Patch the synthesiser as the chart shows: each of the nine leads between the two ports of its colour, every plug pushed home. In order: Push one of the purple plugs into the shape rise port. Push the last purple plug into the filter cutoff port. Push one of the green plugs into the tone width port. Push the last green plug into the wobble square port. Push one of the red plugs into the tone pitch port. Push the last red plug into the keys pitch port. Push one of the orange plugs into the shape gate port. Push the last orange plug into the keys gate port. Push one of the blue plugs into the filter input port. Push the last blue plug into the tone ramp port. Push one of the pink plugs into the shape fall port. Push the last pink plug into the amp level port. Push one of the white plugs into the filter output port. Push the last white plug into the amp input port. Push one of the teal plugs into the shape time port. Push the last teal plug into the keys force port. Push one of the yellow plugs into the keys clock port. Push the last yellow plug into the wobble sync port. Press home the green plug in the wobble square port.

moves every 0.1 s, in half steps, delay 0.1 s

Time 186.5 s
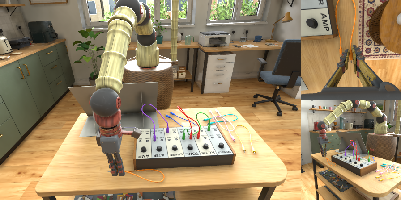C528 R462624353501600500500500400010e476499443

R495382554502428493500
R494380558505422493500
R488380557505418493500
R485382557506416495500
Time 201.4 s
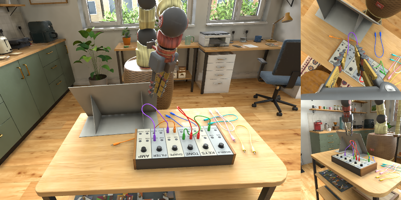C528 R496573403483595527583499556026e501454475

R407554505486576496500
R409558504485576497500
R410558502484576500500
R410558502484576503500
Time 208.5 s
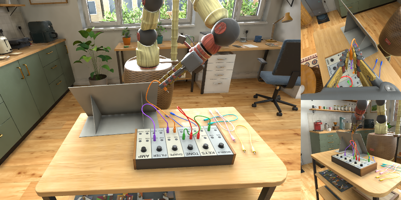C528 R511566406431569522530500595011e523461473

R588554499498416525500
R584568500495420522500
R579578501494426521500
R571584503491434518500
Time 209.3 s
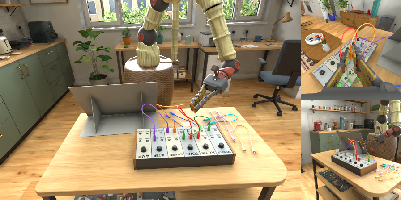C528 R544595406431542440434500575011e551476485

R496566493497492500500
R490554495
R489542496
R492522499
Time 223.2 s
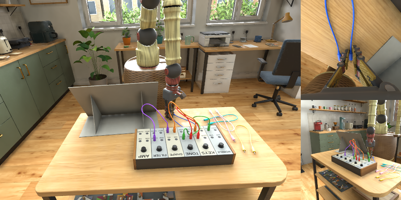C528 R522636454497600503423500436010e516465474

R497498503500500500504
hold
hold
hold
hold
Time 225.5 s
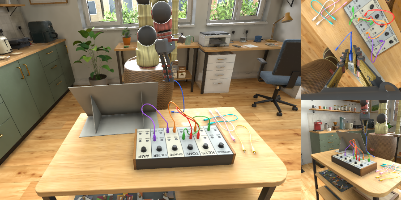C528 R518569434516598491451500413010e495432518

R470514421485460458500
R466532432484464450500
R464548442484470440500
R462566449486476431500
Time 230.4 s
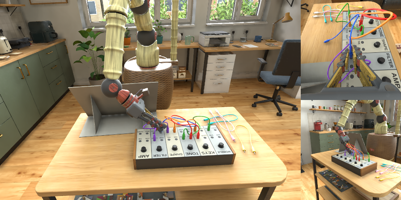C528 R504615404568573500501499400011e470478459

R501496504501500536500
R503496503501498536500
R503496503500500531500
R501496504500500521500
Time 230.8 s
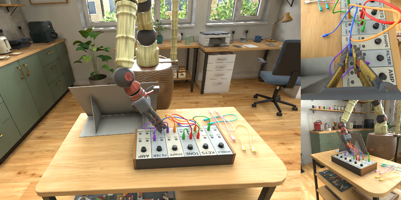C528 R504615404548588500501500400011e479470464

hold
hold
hold
R500500503501500502490
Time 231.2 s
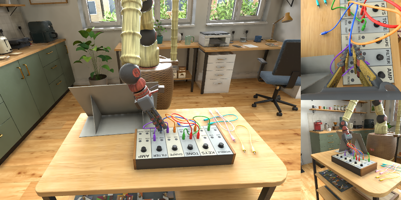C528 R505615404542591500501499400011e482467465

R500506503
R501510504
R501510504
R500508503500500497500
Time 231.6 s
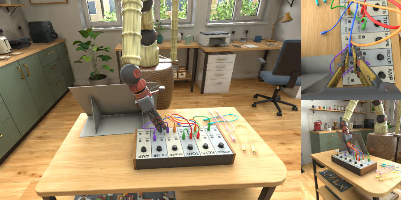C528 R505616404542591500501499400011e483467465

R498510504
R498512504500500497500
R498512504502500496500
R498512504
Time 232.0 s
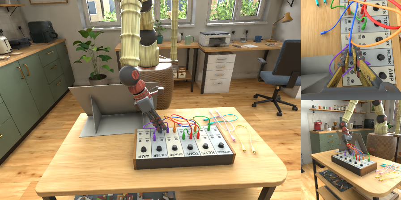C528 R504617404543590500501499400010e482468464

R498514504500500497500
R500510503500500497500
hold
hold
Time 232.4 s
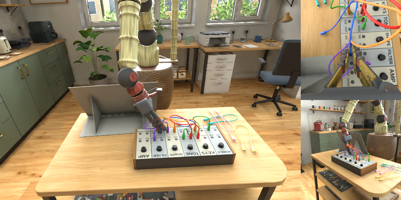C528 R504618404546589500501500400010e481470463

hold
R501510504
R500512506
R500514506
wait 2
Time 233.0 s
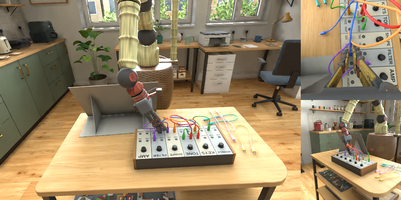C528 R504618404546589500501500400010e480470463

R501506504501500502516
R501498504
R501496504
hold
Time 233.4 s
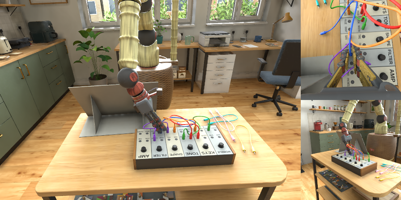C528 R504618404545589500501500400010e481470463

R501496504
R500492503
R496486501
R489476499
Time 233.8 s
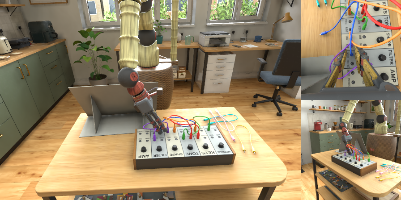C528 R504617404545589501501500400026e481469463

R482466500
R480462501
R487472503
hold
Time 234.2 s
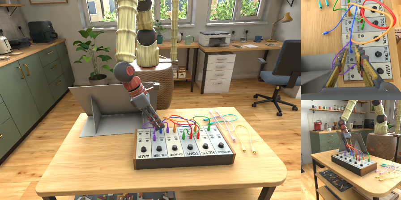C528 R501611404545589500501500400026e480466466

hold
hold
hold
hold
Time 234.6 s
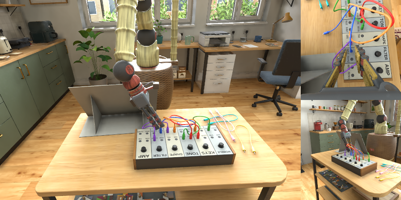C528 R501611404545589501501500400026e479465467

hold
R497496503
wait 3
R494482502
R488464502
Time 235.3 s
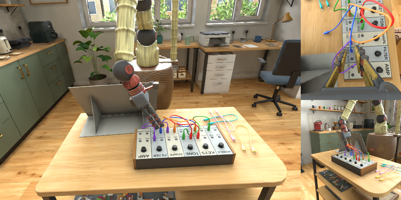C528 R501610404545589501501500400026e479465467

R481438503
R481420508500504500500
R494408518501516507500
R517406533505532512500
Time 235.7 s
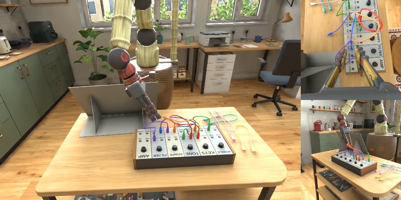C528 R497597405545589499498500400026e479458473

R542416546508546519500
R558434556512556521500
R563460559515560521500
R560480559517562520500
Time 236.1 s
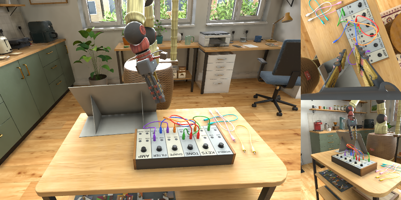C528 R506582415531595491463503407026e487443492

R559506557520564517500
R560530559521566516500
R554558554522562513500
R543576545519550507500
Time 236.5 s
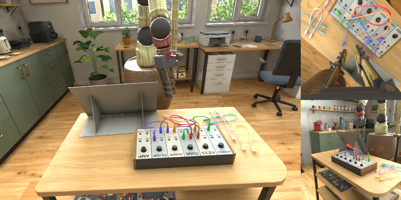C528 R519585427514599494425507434026e497438500

R530590535515540503500
R523596530511532501500
R519594526508526501500
R518588521506520500500
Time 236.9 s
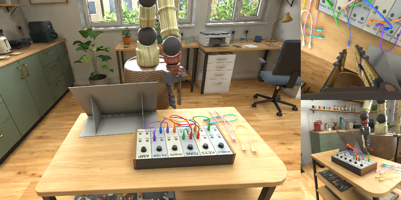C528 R526605433510599501410510458026e505446488

R513572515506514500500
R506550508
R501526504499502498500
R498508504
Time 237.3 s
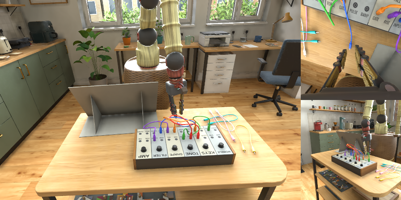C528 R529619436510599504407510466026e510456477

hold
hold
hold
hold
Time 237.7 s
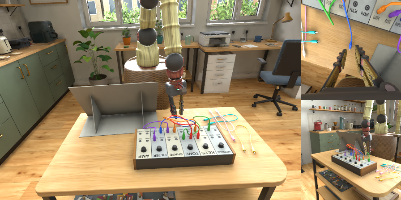C528 R529620436510599503407511466026e510456477

hold
R497498500
hold
hold
R498496501500498500500
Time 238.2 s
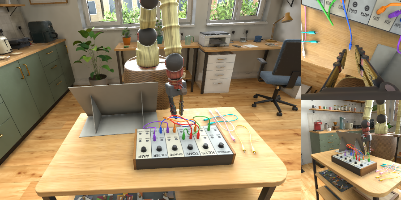C528 R529620435510599503407511466026e510457477

R500492503500486500500
R500488503500472500500
R503482503500450500500
R503478503498430501500
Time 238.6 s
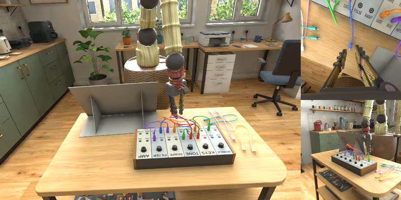C528 R529619436509599505412510453026e510456477

R503472503498418501500
R502470506500414500500
R504470507500412500500
R502472506499410498500
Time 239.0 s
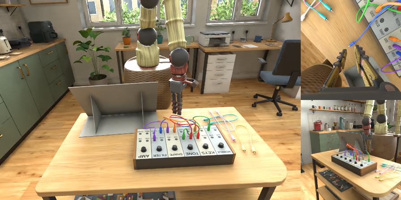C528 R530614436504600508454509412026e511454480

R502472506497410500500
R501472507497412500500
R499472508500412500500
R498472507500412500500
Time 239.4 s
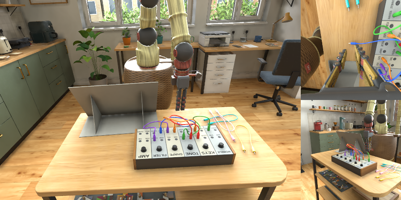C528 R531609437499600507517507402026e513451484

R497472505499412498500
R496474508499410498500
R495474507499410498500
R495476507499412498500
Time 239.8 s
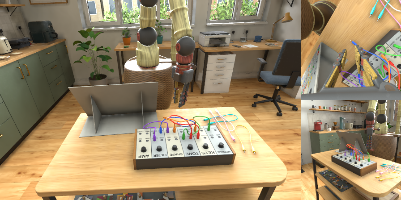C528 R531603439495600504574506433026e513447490

R495478504502412499500
R495482504502412499500
R494488502500412497500
R494490502500410497500
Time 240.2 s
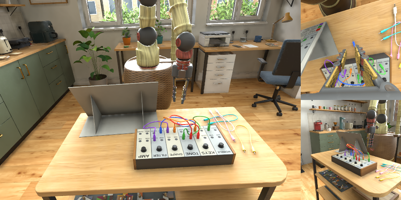C528 R530600439495600501599506490026e512445494

R494492502500410497500
R496496501500412497500
R494502500502412499500
R494504500500410500500
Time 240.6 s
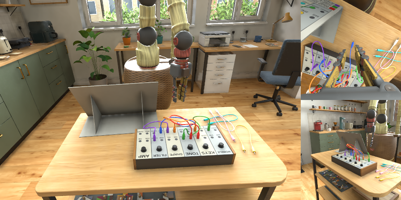C528 R530599439496600498589504546026e510443496

R494508500500410497500
R496512501502410499500
R496514498502412499500
R499514496502412499500
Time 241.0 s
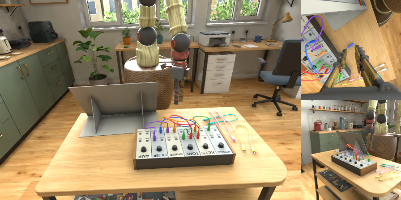C528 R529602439499600497535503594026e510444494

R500514497502410499500
R500514497500410500500
R499516498500410500500
R500516497502410499500
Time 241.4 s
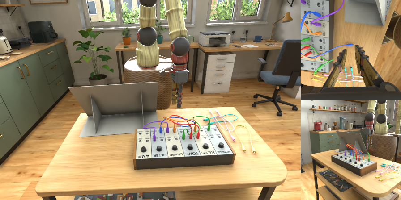C528 R529606437500600498471502596026e510446491

R503514497502412499500
R503514497500412500500
R503514500500410500500
R503516500500410500500
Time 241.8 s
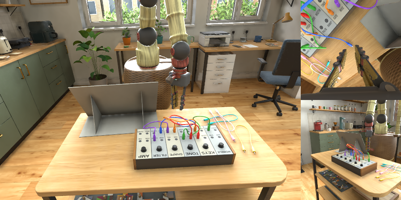C528 R530610437501600499419501559026e511449487

R504520499500414500500
R504528502500424500500
R503534503500450500500
R500536503500474500500
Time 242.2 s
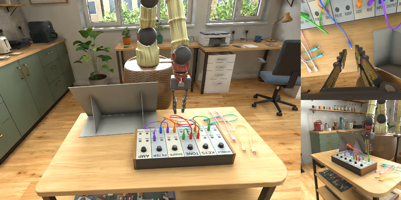C528 R531615436500600500400500504026e513453483

R498522501
hold
hold
R498496504
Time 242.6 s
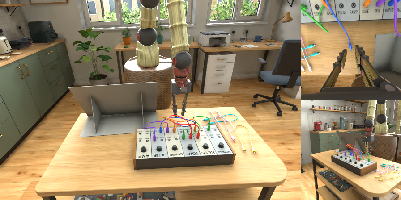C528 R531619436500600500400500498026e515456480

hold
hold
R500508497
R499518493
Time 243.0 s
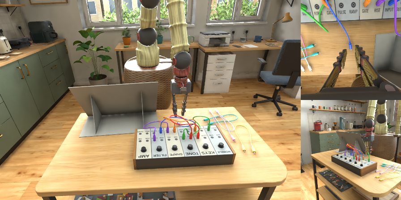C528 R531620436500600500400500498026e515456480

R501534489
R503544485
R502548490
R502542493497500500500
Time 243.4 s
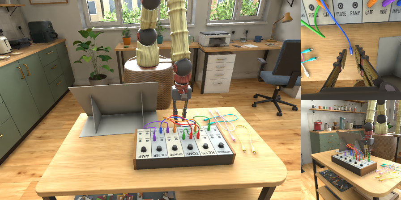C528 R532628433500600501400500498026e517462474

R500532500
R498522504
R497510503
hold
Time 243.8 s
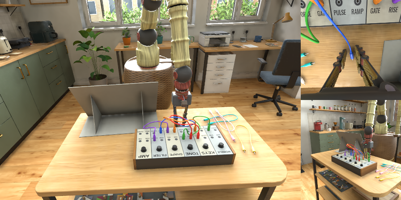C528 R532635433500600500400500498026e519468470

hold
hold
R498496501500500500480
hold
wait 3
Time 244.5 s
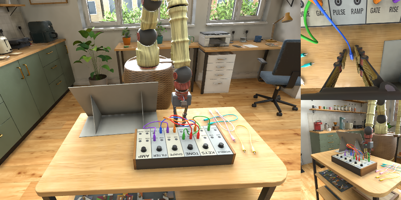C528 R532635433500600500400500498022e519468469

hold
hold
hold
hold
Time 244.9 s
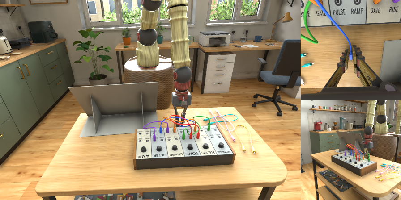C528 R532635433500600500400500498010e519468469

R500498503500500500504
hold
hold
R498496501
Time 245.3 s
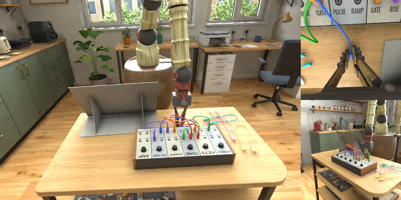C528 R532635433500600500400500498010e519469469

hold
hold
hold
R498480501
R498458501
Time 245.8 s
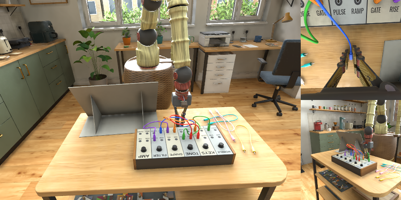C528 R532635433500600500400500498010e519468469

R497430500499502498500
R496410498497504500500
R493396495494510500500
R494390490493514501500
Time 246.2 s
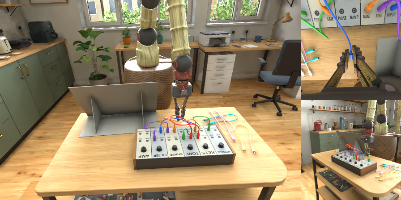C528 R532620432500600498400500500010e516459477

R491386486491520502500
R490384485488522502500
R490382485487524503500
R490382485487528503500
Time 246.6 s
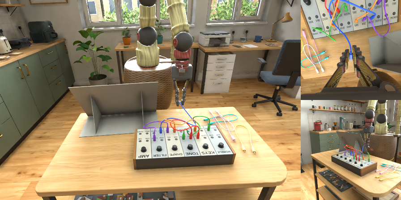C528 R530596430499599490401501514010e510445494

R489382478484534506500
R488388473479540510500
R488404471475550513500
R489422468472558516500
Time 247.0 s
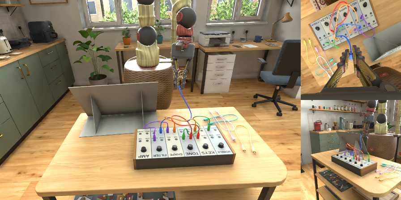C528 R529575426493598480406500535010e505436510

R490446464471564522500
R492472460471568527500
R496500459472570532500
R501528457476570533500
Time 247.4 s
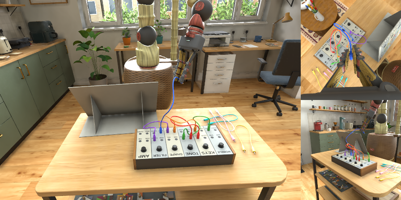C528 R527564418464588470436499577010e509437511

R505552459480568535500
R504580465486558533500
R504596471489548527500
R500602479492538522500
